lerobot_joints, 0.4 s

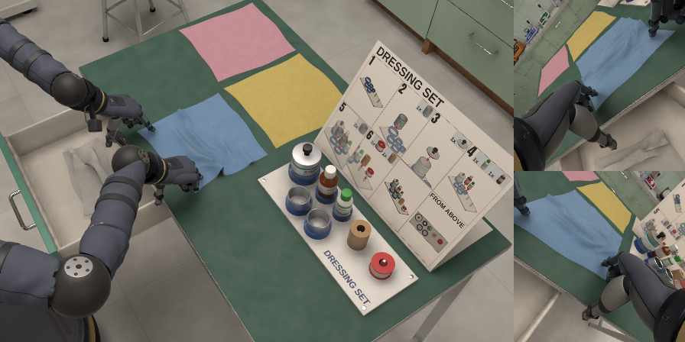R joints 77 49 -98 99 -135 55 -114, 589 -226 838, -4 0 -100, 100 1 -4, 71, tips 15 -12 123, 15 104 124, 6 44 74, -10 40 66, -21 39 60. L joints 77 16 -98 87 43 -65 75, 582 -18 839, -3 1 -100, -98 17 3, 70, tips 15 12 123, 15 -102 125, 6 -43 74, -10 -40 66, -21 -39 59. Torso joints 684. Base. Camera 303 -891 1895, 35 46 -82, 79 -61 0
{"right_j1.pos": 76.6, "right_j2.pos": 49.3, "right_j3.pos": -98.0, "right_j4.pos": 98.7, "right_j5.pos": -134.9, "right_j6.pos": 54.6, "right_j7.pos": -113.8, "right_grip.pos": 74, "right_thumb_x.pos": 14.8, "right_thumb_y.pos": -11.9, "right_thumb_z.pos": 122.8, "right_index_x.pos": 15.3, "right_index_y.pos": 104.0, "right_index_z.pos": 124.3, "right_middle_x.pos": 6.2, "right_middle_y.pos": 43.8, "right_middle_z.pos": 74.3, "right_ring_x.pos": -9.9, "right_ring_y.pos": 40.4, "right_ring_z.pos": 66.1, "right_little_x.pos": -21.4, "right_little_y.pos": 39.3, "right_little_z.pos": 59.6, "left_j1.pos": 76.6, "left_j2.pos": 16.0, "left_j3.pos": -98.0, "left_j4.pos": 87.2, "left_j5.pos": 42.7, "left_j6.pos": -65.4, "left_j7.pos": 74.6, "left_grip.pos": 73, "left_thumb_x.pos": 15.2, "left_thumb_y.pos": 12.4, "left_thumb_z.pos": 122.8, "left_index_x.pos": 15.5, "left_index_y.pos": -101.7, "left_index_z.pos": 125.0, "left_middle_x.pos": 6.4, "left_middle_y.pos": -43.4, "left_middle_z.pos": 74.3, "left_ring_x.pos": -9.6, "left_ring_y.pos": -39.9, "left_ring_z.pos": 65.9, "left_little_x.pos": -21.4, "left_little_y.pos": -39.4, "left_little_z.pos": 59.1, "t1.pos": 684.0, "forward.pos": 0.0, "left.pos": 0.0, "turn_left.pos": 0.0}

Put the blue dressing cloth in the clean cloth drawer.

{"right_j1.pos": 76.0, "right_j2.pos": 49.0, "right_j3.pos": -98.2, "right_j4.pos": 98.1, "right_j5.pos": -135.4, "right_j6.pos": 54.0, "right_j7.pos": -113.5, "right_grip.pos": 74, "right_thumb_x.pos": 14.9, "right_thumb_y.pos": -12.1, "right_thumb_z.pos": 122.8, "right_index_x.pos": 15.0, "right_index_y.pos": 106.1, "right_index_z.pos": 123.8, "right_middle_x.pos": 6.3, "right_middle_y.pos": 43.8, "right_middle_z.pos": 74.1, "right_ring_x.pos": -9.9, "right_ring_y.pos": 40.4, "right_ring_z.pos": 66.2, "right_little_x.pos": -21.6, "right_little_y.pos": 39.4, "right_little_z.pos": 59.3, "left_j1.pos": 75.9, "left_j2.pos": 15.6, "left_j3.pos": -98.1, "left_j4.pos": 86.4, "left_j5.pos": 42.2, "left_j6.pos": -64.8, "left_j7.pos": 74.6, "left_grip.pos": 73, "left_thumb_x.pos": 15.3, "left_thumb_y.pos": 12.4, "left_thumb_z.pos": 122.8, "left_index_x.pos": 15.4, "left_index_y.pos": -106.1, "left_index_z.pos": 123.1, "left_middle_x.pos": 6.2, "left_middle_y.pos": -43.7, "left_middle_z.pos": 75.1, "left_ring_x.pos": -9.7, "left_ring_y.pos": -39.7, "left_ring_z.pos": 65.7, "left_little_x.pos": -21.5, "left_little_y.pos": -39.7, "left_little_z.pos": 58.3, "t1.pos": 684.0, "forward.pos": -0.1, "left.pos": 0.0, "turn_left.pos": 0.0}
